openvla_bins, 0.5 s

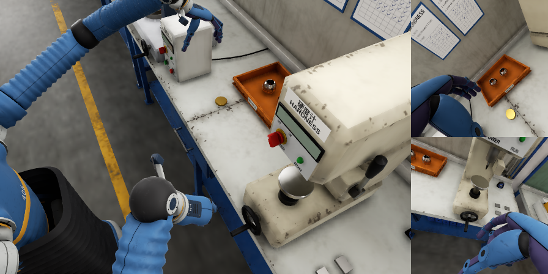R -49 192 734, -24 38 89, 97 11 22, 49, tips 15 -4 144, 15 86 142, 7 34 81, -9 31 71. L -15 -336 1028, 0 60 80, -89 36 -27, 116, tips 15 27 139, 23 -111 142, 6 -111 142, -10 -112 137. Camera 1020, 0 -60 -80

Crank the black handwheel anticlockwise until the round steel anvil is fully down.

146 158 175 150 133 192 110 128 125 126 128 128 128 128 128 128 128 128 128 128 128 128 128 128 128 255 128 128 128 128 128 128 128 128 128 128 128 128
